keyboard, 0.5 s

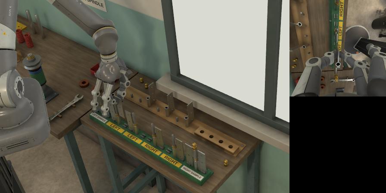R -273 1191 1376, 1 99 -15, -69 -10 -72, 0, tips 0 -11 175, 30 95 176, 0 9 177, -30 95 176. Camera 1365, -9 65 75, 99 14 0

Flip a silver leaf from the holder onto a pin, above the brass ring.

> f9
